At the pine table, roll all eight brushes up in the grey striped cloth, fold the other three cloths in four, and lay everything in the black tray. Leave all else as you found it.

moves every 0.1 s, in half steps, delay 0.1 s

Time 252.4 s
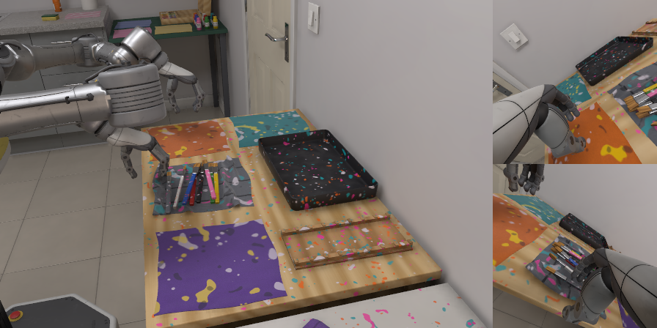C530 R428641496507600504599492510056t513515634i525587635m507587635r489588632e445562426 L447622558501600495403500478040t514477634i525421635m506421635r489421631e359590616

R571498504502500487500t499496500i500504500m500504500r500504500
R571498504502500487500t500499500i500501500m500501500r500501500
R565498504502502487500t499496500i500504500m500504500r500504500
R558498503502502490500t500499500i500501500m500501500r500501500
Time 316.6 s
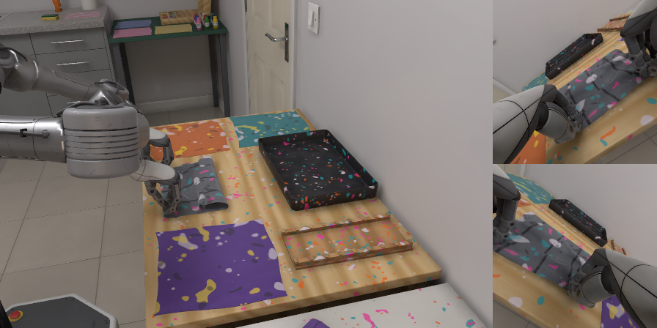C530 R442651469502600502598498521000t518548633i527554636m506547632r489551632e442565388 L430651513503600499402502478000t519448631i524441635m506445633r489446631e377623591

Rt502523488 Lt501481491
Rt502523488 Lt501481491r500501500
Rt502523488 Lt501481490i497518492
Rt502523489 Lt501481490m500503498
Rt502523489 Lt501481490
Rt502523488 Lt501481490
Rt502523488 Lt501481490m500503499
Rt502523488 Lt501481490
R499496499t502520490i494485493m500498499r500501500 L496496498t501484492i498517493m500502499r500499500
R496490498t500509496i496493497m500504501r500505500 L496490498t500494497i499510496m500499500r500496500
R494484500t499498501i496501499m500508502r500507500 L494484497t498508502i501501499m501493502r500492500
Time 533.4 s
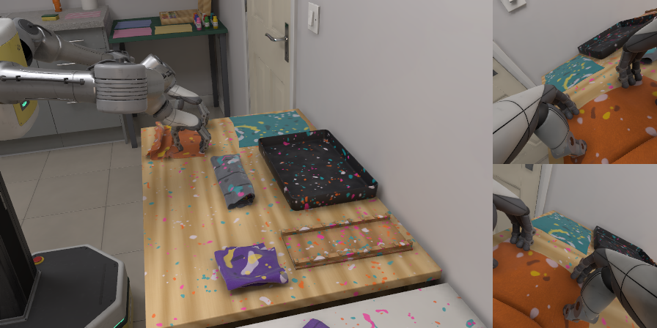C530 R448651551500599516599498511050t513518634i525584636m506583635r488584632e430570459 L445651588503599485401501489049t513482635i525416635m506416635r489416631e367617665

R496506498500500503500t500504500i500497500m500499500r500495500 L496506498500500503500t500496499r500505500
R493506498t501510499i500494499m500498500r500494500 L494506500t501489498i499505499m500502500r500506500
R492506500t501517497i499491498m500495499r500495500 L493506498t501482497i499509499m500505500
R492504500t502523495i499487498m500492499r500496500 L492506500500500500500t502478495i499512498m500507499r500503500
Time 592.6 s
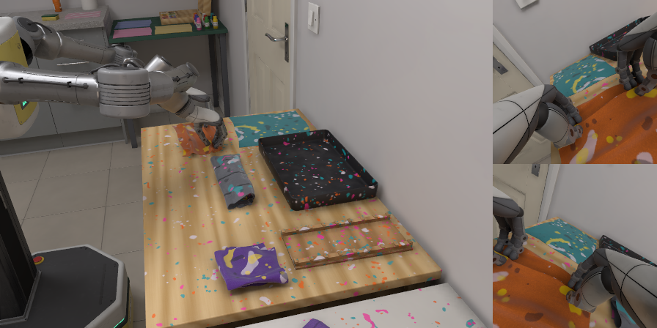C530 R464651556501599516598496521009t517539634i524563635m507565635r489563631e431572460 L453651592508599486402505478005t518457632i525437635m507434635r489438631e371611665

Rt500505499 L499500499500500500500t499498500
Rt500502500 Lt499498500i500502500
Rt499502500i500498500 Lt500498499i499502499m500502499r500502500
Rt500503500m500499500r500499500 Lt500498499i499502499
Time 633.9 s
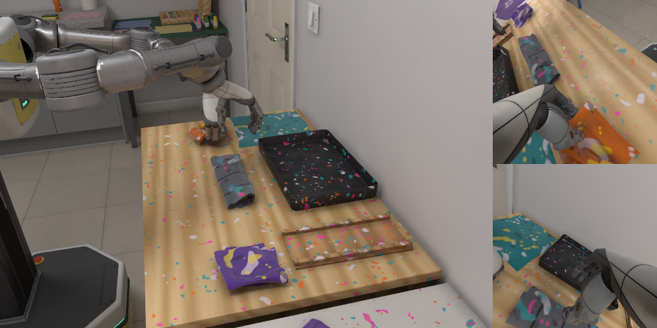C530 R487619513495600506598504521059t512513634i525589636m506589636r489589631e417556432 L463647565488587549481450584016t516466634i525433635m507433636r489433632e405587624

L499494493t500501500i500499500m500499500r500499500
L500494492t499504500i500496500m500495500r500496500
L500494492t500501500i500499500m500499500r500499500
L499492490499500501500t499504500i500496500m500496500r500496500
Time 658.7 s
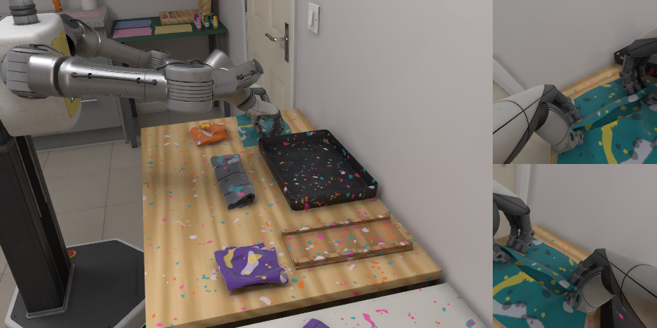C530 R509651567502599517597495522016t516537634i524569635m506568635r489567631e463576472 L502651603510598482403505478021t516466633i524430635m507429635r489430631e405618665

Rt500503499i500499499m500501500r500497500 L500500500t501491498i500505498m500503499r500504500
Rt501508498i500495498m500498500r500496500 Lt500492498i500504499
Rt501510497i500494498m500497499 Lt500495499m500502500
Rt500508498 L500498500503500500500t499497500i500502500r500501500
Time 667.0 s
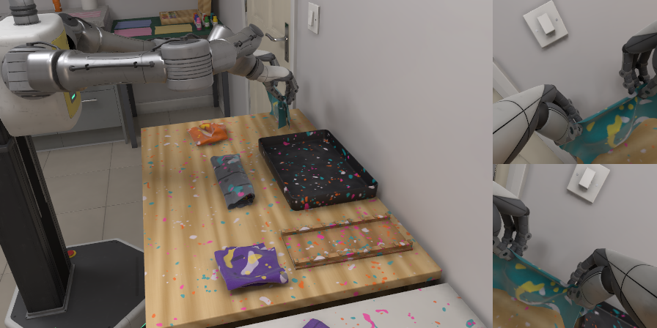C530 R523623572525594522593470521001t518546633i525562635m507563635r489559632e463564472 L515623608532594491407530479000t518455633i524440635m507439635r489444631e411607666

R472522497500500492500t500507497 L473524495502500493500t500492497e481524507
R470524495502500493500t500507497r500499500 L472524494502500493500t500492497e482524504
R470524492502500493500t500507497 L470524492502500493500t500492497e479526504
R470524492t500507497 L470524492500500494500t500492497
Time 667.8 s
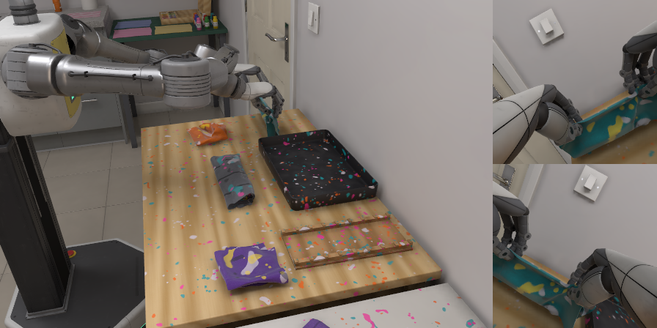C530 R512633570534591525590461520001t518546633i525562635m507563635r489558632e462572468 L504633606542591493410540480000t518455633i524440635m507439635r489444631e402618668

R472522494500500497500t500507497 L469522494t500492497
R472520494t500507497 L470520492501500499500t500492497
R470520495t500507497 L472520494t500492497
R470520495t500507498 L472520494t500492497e486512505
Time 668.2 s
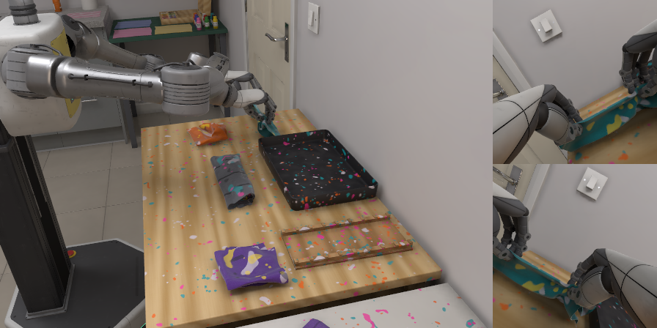C530 R506638568536590525589459520001t518546633i525562635m507563635r489558632e461575467 L498638605543590493411541480000t518455633i524440635m507439635r489444631e397623668

R472520494t500507498 L472520494t500492497
R472518494t500507498 L473518495t500492497
R475516494t500507497 L475514494t500492497
R479514495t500507497 L477514497t500492497
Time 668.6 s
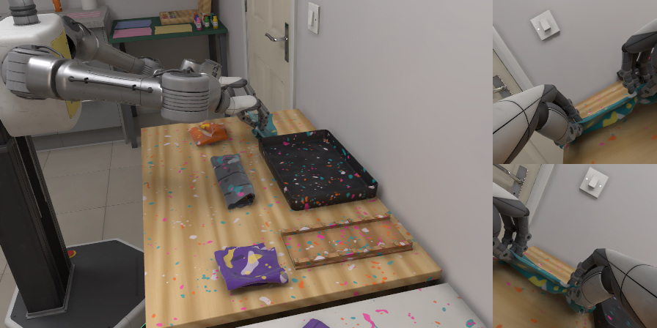C530 R500643567535590525589460520000t518546633i525562635m507563635r489558632e461579466 L493642603543590493411541480000t518455633i524440635m507439635r489444631e394627669

R482512495t500507497 L480514497t500492497
R480512497t500507497e503496506 L482512495t500492497
R480512497t500507498e508472517 L483510494t500492497
R484508498t500507498e511456529 L486508497t500492497
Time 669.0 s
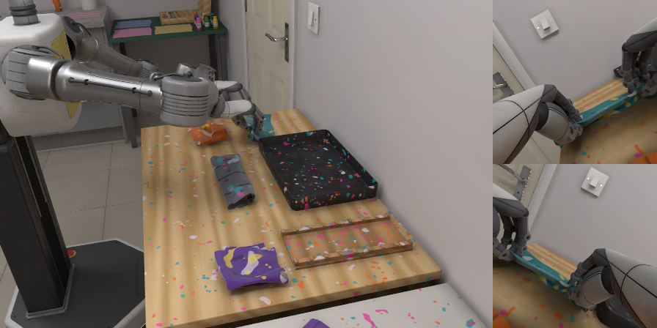C530 R496646566535590525589460520001t518546633i525562635m507563635r489558632e461580466 L489646602543590493411541480000t518455633i524440635m507439635r489444631e391629669

R490504498t500507498e509460521 L489506500t500492497
R493502498t500507497e507470519 L492504500t500492497
Rt500507497e504486510 Lt500492497
Rt500507497 Lt500492497
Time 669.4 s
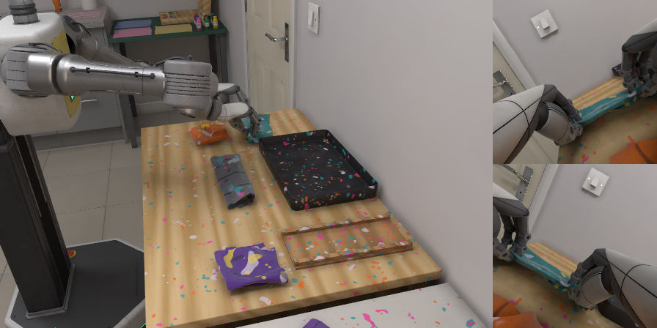C530 R494647566536590525589459520000t518546633i525562635m507563635r489558632e462572470 L487647602543590493411541480000t518455633i524440635m507439635r489444631e389630669

Rt500507497 Lt500492497
Rt500507498 L499496499t500492497
Rt500507498 Lt500492497
Rt500505498i499497499 Lt500493498
R496498498t500503499i499498499m500498500 Lt500497499i500503499m499502499r500498500
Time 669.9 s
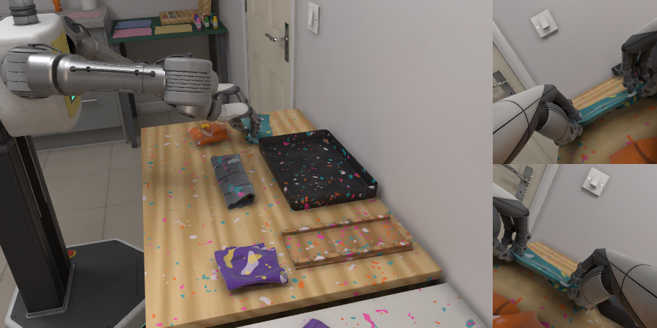C530 R494648566535590525589460520000t518546633i525562635m507563635r489558632e462572471 L487647602543590493411541480000t518455633i524440635m507439635r489444631e389630669

Rt500502499r500501500 Lt499504501i500499500m500498500r500494500
R496496498t499499500i500499500m500499500r500503500 L496496498t498509501i500496500m500496500r500491500
R496496498t499494501i500502501m500502500r500506500 L494496497t499508501m500497500r500494500
R494494497500500497500t498489501i501505501m500505500r500508499 L493494498t499508501i500494501m500495500r500494500
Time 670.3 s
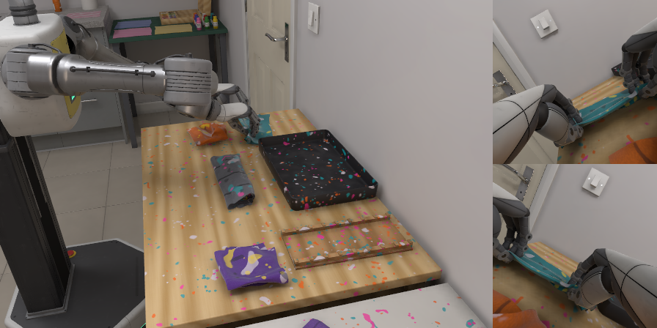C530 R494647566535590525589460520002t518544633i524562635m507562635r489560632e462572471 L486647602543590493411541480007t517460634i525438635m507437635r489437631e389630669

R494494497t499492501i500503500m500503500r500505500 L493494498497500500500t500503500i500498500m500498500r500498500
R494494497t499493500i500504500m500504500r500506500 L493494498t499504500i500496500m500495500r500495500
R493494498t500498500i500501500m500501500r500502500 L493494498500502500500t500502500i500498500m500498500r500498500
R493494498t499496500i500504500m500504500r500505500 L493492498t499505500i500495500m500495500r500495500
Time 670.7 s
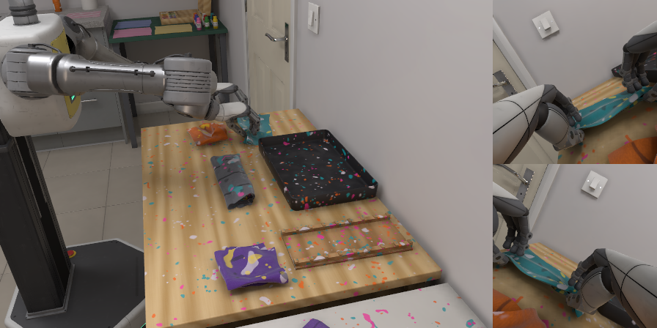C530 R493646565536590525589459520016t516534634i525567635m507567635r489567631e462572470 L485646601543590492411541479017t516466634i525433635m507433635r489432631e389631669

R492492500t500498500i500502500m500502500r500502500 L493492498t500502500i500498500m500498500r500498500
R490488498500500503500t499495500i500505500m500505500r500505500 L492490497498500504500t499505500i500495500m500495500r500495500
R489486497500500506500t500498500i500502500m500502500r500502500 L489486497498500507500t500502500i500498500m500499500r500498500
R489482497497500508500t499495500i500505500m500505500r500504500 L489480497498500507500t499505500i500495500m500496500r500495500
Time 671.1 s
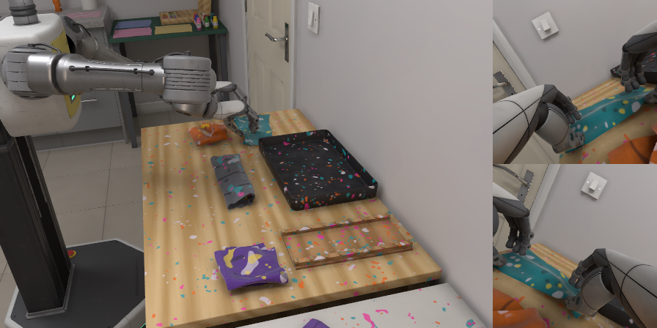C530 R491645565535590525589460520024t515531634i525571635m507571635r489572631e462571470 L484645601541591492410539480025t515470634i525429635m507428635r489428631e389630670

R490478498497500511500t500498500i500502500m500502500r500502500 L490478498498500510500t500502500i500498500m500498500r500499500e517478506
R493474498497500511500t499495500i500505500m500505500r500505500 L492474500497500511500t499505500i500495500m500495500r500496500e521474505
R496476498498500513500t500498500i500502500m500502500r500502500 L496474498498500513500t500502500i500499500m500498500r500499500e523474503
R500474500497500514500t499495500i500505500m500505500r500504500 L501474499498500516500t499504500i500496500m500496500r500495500e527472499
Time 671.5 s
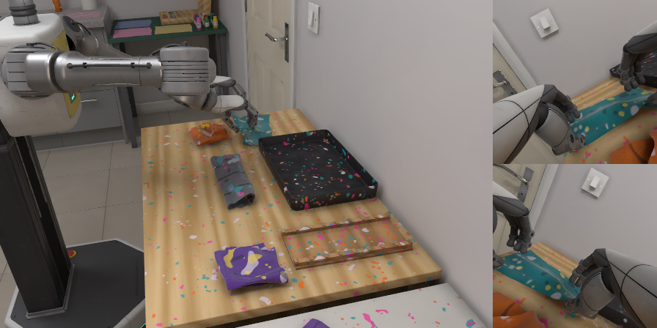C530 R489641564528593523592467521032t515527634i525575635m507575635r489576631e462566469 L482641601535593490408532479033t515474634i525424635m507424635r489424631e391626671

R506472500497500517500t500498500i500502500m500502500r500501500 L506472500497500517500t500502500i500498500m500498500r500498500e530468499
R508470500497500520500t499495500i500505500m500505500r500505500 L507470502495500518500t499505500i500495500m500495500r500495500
R508472500495500518500t500498500i500502500m500502500r500502500 L507472502497500517500t500502500i500498500m500498500r500499500
R507478502497498514500t499495500i500505500m500504500r500505500 L507478502498500516500t499504500i500496500m500496500r500496500
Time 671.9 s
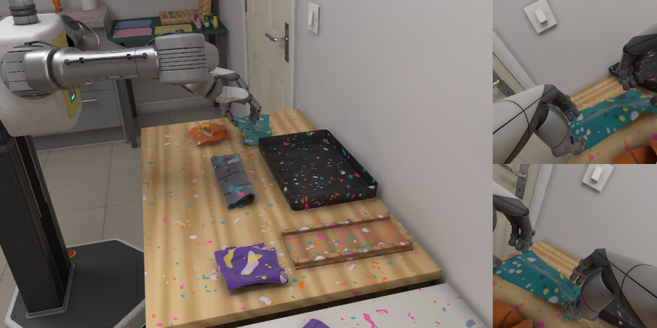C530 R491635564516597520596480521040t514523634i525579635m507579635r489579631e461559468 L483635601523597487404520479041t514478634i525421635m507420635r489420631e397620671

R504486502498500510500t499496500i500504500m500504500r500504500 L503484500498500510500t499504500i500496500m500497500r500496500
Lm500497500
L499494499
R497498500
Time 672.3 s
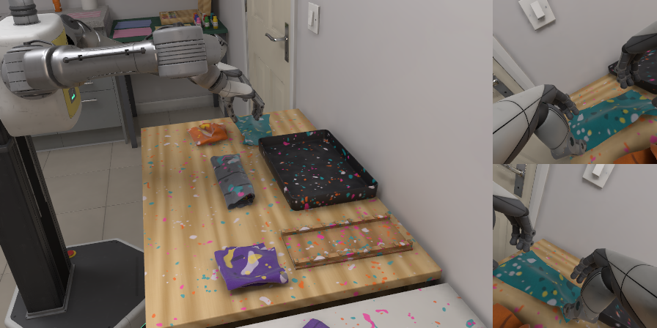C530 R491633565510598519597486521049t513519634i525583635m507584635r489584631e461555468 L484633601517598486403514478049t513482634i525416635m507417635r489416631e400616671

hold
R497498497t500499500 Lt500501500i500499500m500499500r500499500
R497496491 L500500500500504500500
R499492482499500501500i500501500r500501500e495486489 L500498500501508501500t500501500i500499500m500498500r500498500
R498488469498500504500 L501496499501514501500t500501500
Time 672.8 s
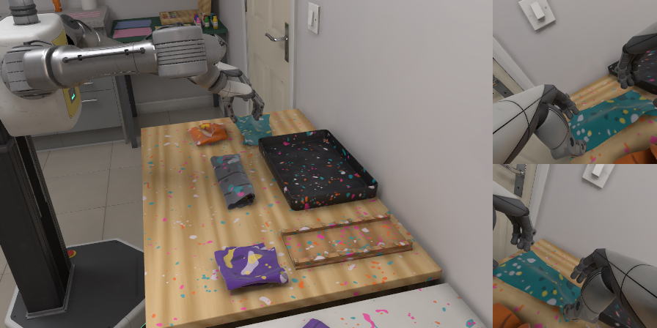C530 R491633564511598519597486521050t513518634i525584635m507584635r489584631e460555468 L484633601517598486403514480051t513483634i525416635m507416635r489415631e400616671

R498482458498500504500t500499500m500501500 L503494500503520503500t500502500i500498500m500498500
R498480446496500504500 L504494499504526502500
R500478439494500506500r500501500 L504494496504530502500t500502500i500498500m500498500r500498500
R499476432496500507500 L506494497503532503500
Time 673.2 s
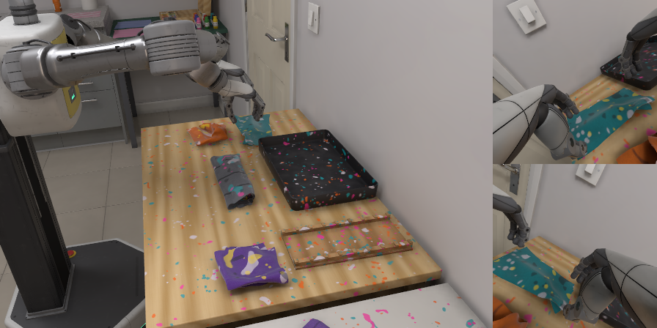C530 R491630556508598517597488521051t513517634i525584635m507585635r489585631e457551460 L485632601513598486401512493054t513484634i525414635m507414635r489414631e400613674

R500474425496500507500t500499500i500501500r500501500 L506492497503534503500t500502500i500498500
R499474421496500507500 L506492497504536502500i500499500
R498474419496500507500m500501500r500501500 L506494497504536502500t500502500i500498500m500499500r500498500
R499476421494500506500 L506494497504536504500
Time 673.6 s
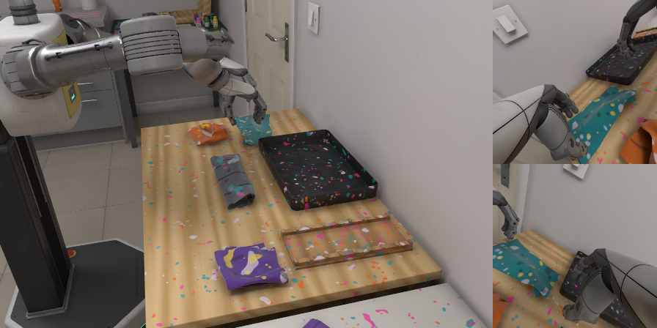C530 R492625540503599514597494522052t513517634i525585635m507585635r489586631e450546447 L486632600508599487402510519057t513486634i525412635m507413635r489412631e400607677

R499476421494500506500t500499500i500501500 L506494497503534503500i500498500m500498500
R497478425494500506500 L507494496504532502500t500501500
R496482429494500506500m500501500r500501500e457486455 L506498494503530500500t500502500m500498500r500499500
R494484431496500504500e458488462 L506498494503530500500i500499500
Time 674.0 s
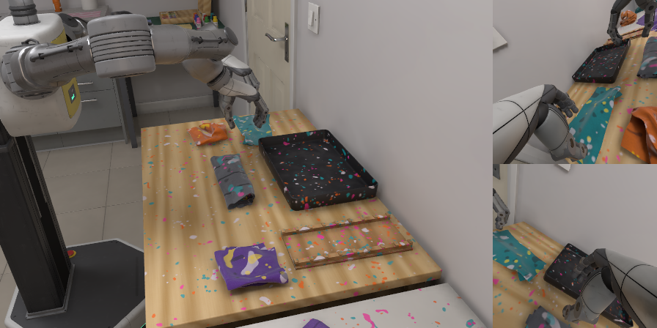C530 R492621523499600510598498522054t513516634i525586635m507586635r489586631e440543434 L487631600502599489410507543060t512487634i525411635m507411635r489410631e402601678

R496486429496500504500t500499500i500501500 L506500492503530500500t500502500i500499500m500498500r500498500
R495486425496500504500 L509500489504530499500e520480489
R493486421496500504500 L510504485504530499500t500501500i500498500r500498500e524480485
R492486419496500504500 L510504482503530500500
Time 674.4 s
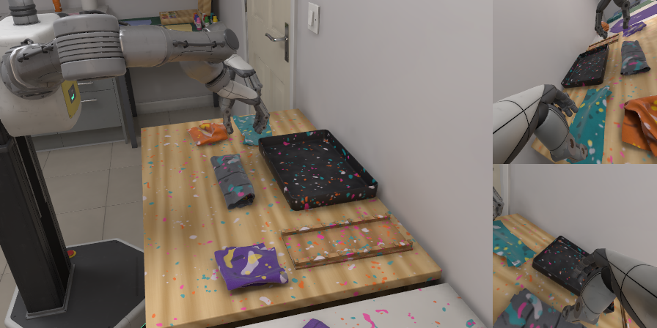C530 R491618508497600507598502522055t513515634i525587635m507587635r489587631e429541424 L489631598500600491422506562064t512489634i525410635m507409635r489409631e405596677

R490486418494500503500m499501500r500501500 L509506480501530499500t500502500i500498500m500499500r500498500
R490486418494500503500 L512506480503532497500
R492486419494500503500t500499500i500501500m500501500 L510510479504530499500i500499500m500498500
R490488421 L510510479504530499500i500499500
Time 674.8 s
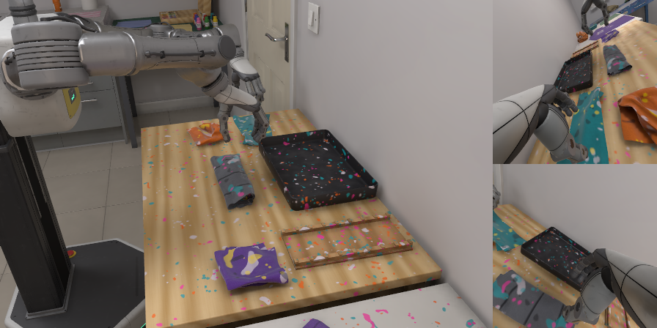C530 R490615490494600503597505522056t513515634i525587635m506587635r489588631e417541415 L492633594499600493438505579066t512491634i525408635m507408635r489407631e410594673

R490488423497500503500r500501500 L510512479503528500500t500501500i500498500m500498500r500499500
R490488429496500504500 L509510480501526499500i500499500
R492488433t500499500i500501500m500501500 L507512482501524499500t500502500i500498500m500498500r500498500
R493490440496500501500 L507512485501522499500i500499500
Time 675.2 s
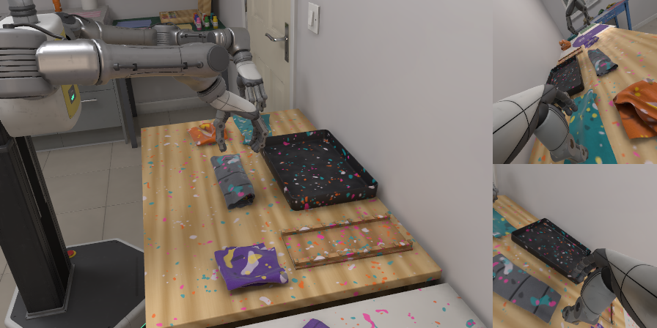C530 R489613473492600501597507522057t513514634i525588635m507588635r489588631e406542409 L495636589498600496456503590069t512491634i525406635m507406635r489406631e416593667

R493492446 L506512486501518499500t500502500i500498500r500498500
R493492455 L506512489501514499500i500499500
R492492463 L502516493501512499500
R494492470 L500518494501508499500
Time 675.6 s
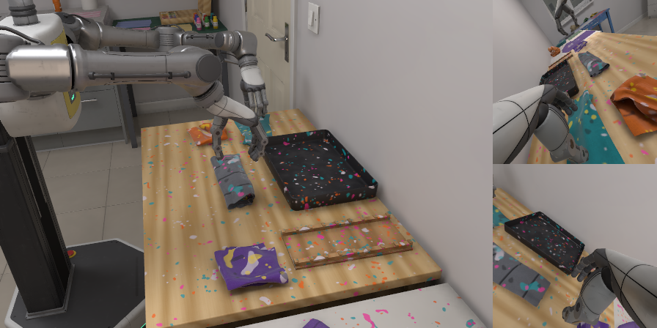C530 R488612461492600499597508522059t512514634i525588635m507588635r489589631e398542406 L497639586499600497469502595072t511493634i525404635m507405635r489404631e420594661

R495494474 L500524497501506499500
R495494477 L501528499500506500500
R495494480 L500530497500506500500
R496494482 L497528497500506500500
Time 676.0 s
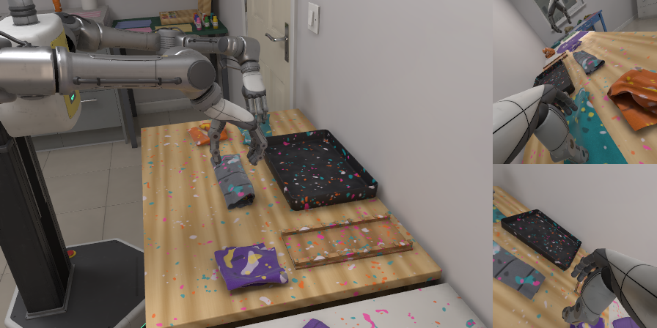C530 R487611455492600499597508522059t512513634i525588635m507588635r489589631e394542405 L497644585499600498475502597072t511493634i525404635m507405635r489404631e421597659

R496494484 L499526499
R496496490 L497520500500502500500
R496498496 L497512500
hold
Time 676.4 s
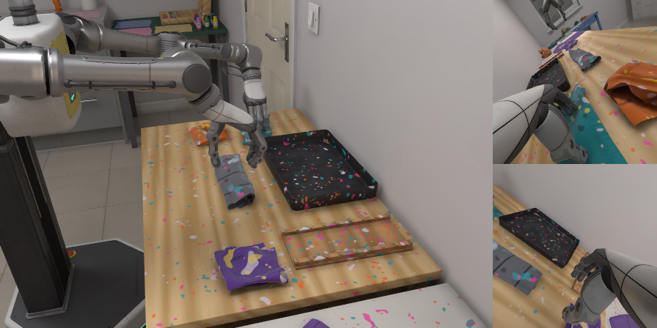C530 R487610452492600499597508522059t512513634i525588635m507588635r489589631e392542404 L497650584498600498478501597072t511493634i525404635m507405635r489404631e421600657

hold
L499498501
hold
Lt500501499
hold
R497496503 L497498503
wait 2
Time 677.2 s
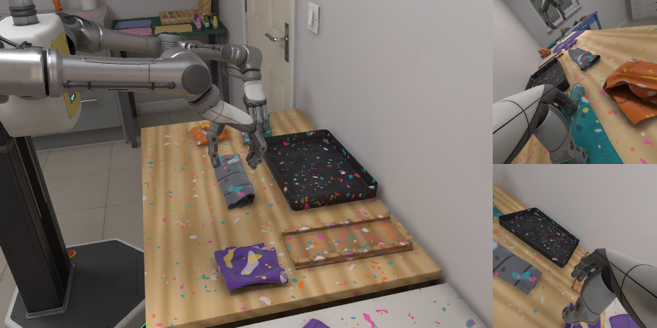C530 R487610451492600499597508522059t512513634i525588635m507588635r489589631e392542404 L497651584498600498478501597073t511494633i525404635m507405635r489404631e421600657

R497498503 Lt500500501
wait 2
L499500501
hold
L496502501
hold
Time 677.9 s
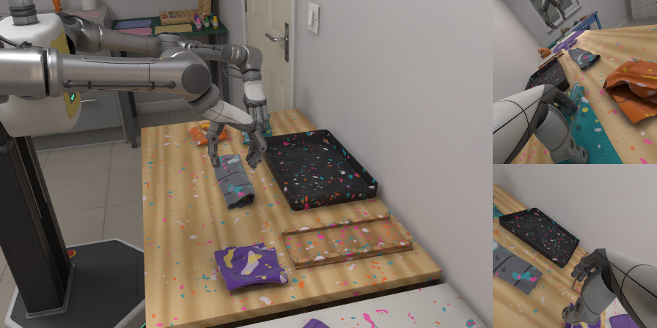C530 R486610452492600499597508522059t512513634i525588635m507588635r489589631e392542404 L497651584498600498478501597073t511494634i525404635m507405635r489404631e421600657

hold
L499500501
L499502501
Lt500499499
hold
L499502501m499499500
hold
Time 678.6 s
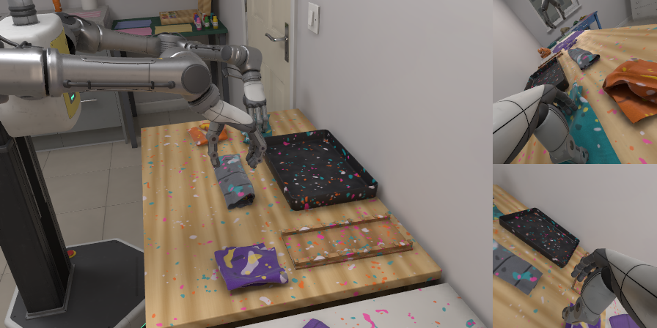C530 R486610452492600499597508522059t512513634i525588635m507588635r489589631e392542404 L497651584498600498478501597073t511494633i525404635m507405635r489404631e421600657

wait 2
Lt500497500i500501500r500503500
L497502503i500503500m500502500r500502500
L497502506t501496501i500504500m500503500r500503500
L497502506t500495501i500502500m500501500r500504500
L497502506t501489500i500505500m500502500r500505500
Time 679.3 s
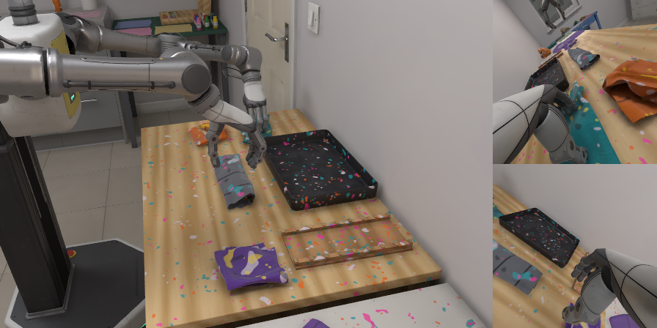C530 R486610452492600499597508522059t512513634i525588635m507588635r489589631e392542404 L497651585499600498478501597070t512492633i525406635m506405635r489406631e421600657

Lt501484499i499508500m500503500
L496502504t501484499i499508500m500504500
L496504504t501486499i500509500m500506500r500504500
L497504506t500491499i500508500m500507500r500506500
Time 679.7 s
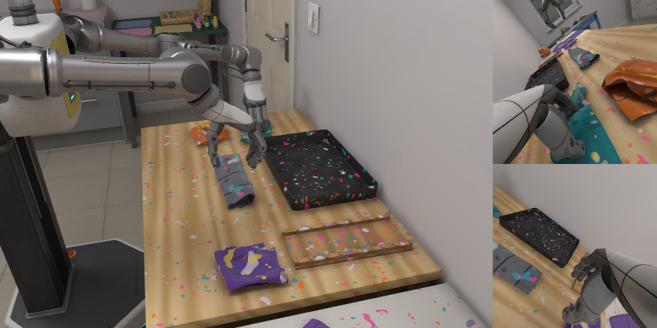C530 R486610452492600499597508522059t512513634i525588635m507588635r489589631e392542404 L497651585499600498478501597053t514479633i524412635m506409635r489411631e421600657

L497502506499500499500t499497500i500506500r500507500
L497504506t499500500
L496504507t499504501i500501500r500501500
Lt498507501i501500500m500502500
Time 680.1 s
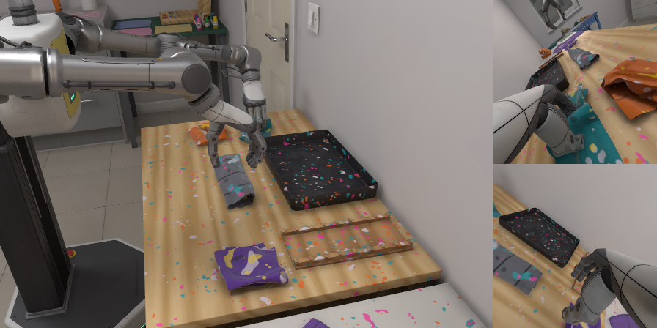C530 R486610452492600499597508522059t512513634i525588635m507588635r489589631e392542404 L497651586499600497478502597039t515472633i524418635m506415635r489418631e420601658

L496504507t498509501i500499500r500498500
L497504508i500501500m500503500r500501500
L497504508499500501500t499507501i500502500
Lt500502501r500502500
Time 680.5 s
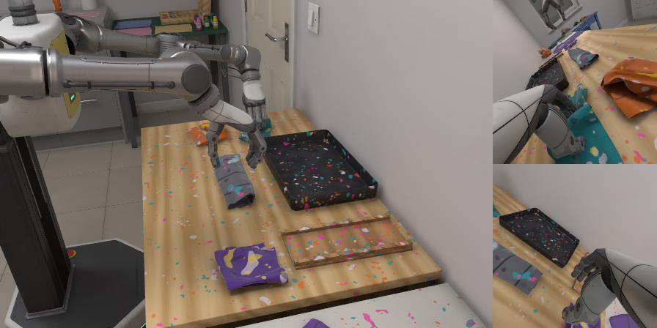C530 R486610452492600499597508522059t512513634i525588635m507588635r489589631e392542404 L497651587499600498478502597044t514477633i525417635m506417635r489417631e420601658

L496504507t500499500i500501500r500504500
L496504507t500493499i500503500m500502500r500505500
L496504507t501488498i499506499m500504499
L497504506t501487498i499507499
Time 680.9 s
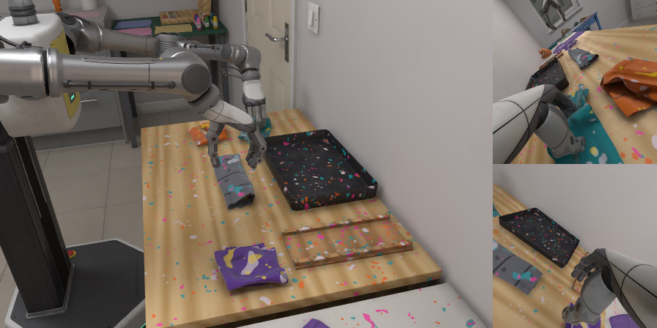C530 R486610452492600499597508522059t512513634i525588635m507588635r489589631e392542404 L497651588499600497478502597039t515474633i525420635m506419635r489422631e419601659

L497504506t500489498i500507499m500504499r500502500
L497502506t500493499i500506500m500504500r500503500
L496502507499500499500t499495499i500505499m500504500r500504500
Lt499496499i500505499m500504500r500504500
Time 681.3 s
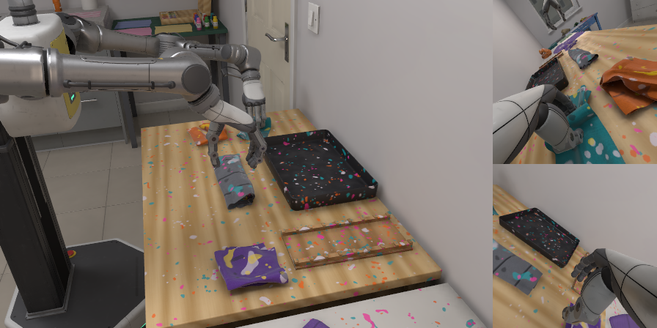C530 R486610452492600499597508522059t512513634i525588635m507588635r489589631e392542404 L497651588499600497478503597021t517463631i524426634m506424634r489424631e419601659

L496504507t499496499i500505499m500504500r500504500
Lt499497500
L497502506t499497500m500502500r500502500
L497502506t499497500i500503500m500502500r500503500
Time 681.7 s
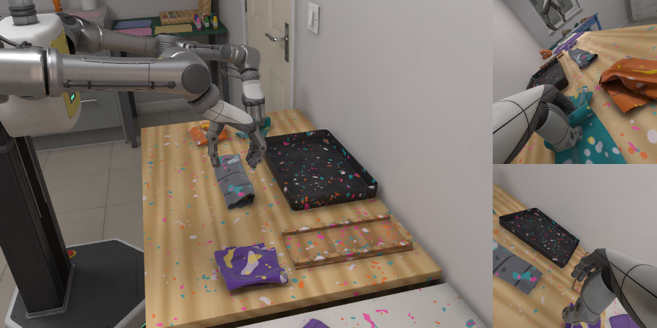C530 R486610452492600499597508522059t512513634i525588635m507588635r489589631e392542404 L496652589499600496478504597013t517459631i524431634m506429634r489429631e418601660

L496502507t499497499i500503500m500503500
Lt499497499i500504500r500503500
L497504506t499497499m500503500
L497504506500502500500t499497500i499503500r500502500
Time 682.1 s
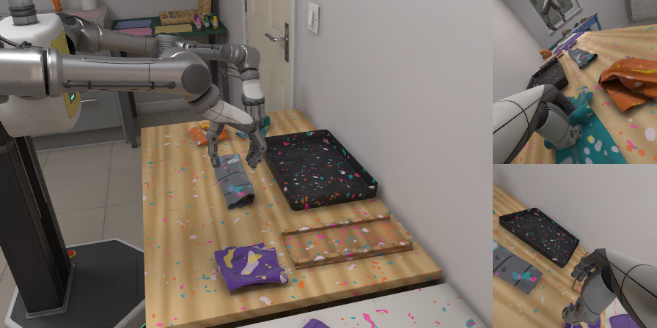C530 R486610452492600499597508522059t512513634i525588635m507588635r489589631e392542404 L496651590499600496478504597008t518456631i525433634m506431634r489432631e418601660

Lt499497500i499503500m500502500
L497504503500500500500t499497500m500502500r500502500
Lt499499500r500502500
Lt499501501i500502500r500503500
Lt499503501i500501500
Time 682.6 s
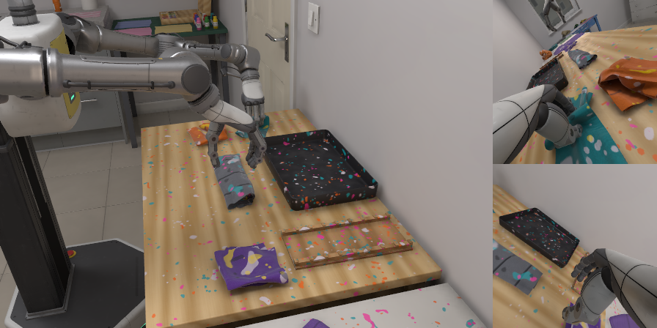C530 R486610452492600499597508522059t512513634i525588635m507588635r489589631e392542404 L496651590499600495478504598005t518456632i524434634m506433634r489435631e418601660

Lt499504501i501500500
Lt499504501r500501500
Lt499505502i500499501m500500501
Li500499501
Lt499502500i500500501
Lt500497499i500503499m500502499r500501500
L497504503t500494498i500505499m500503499
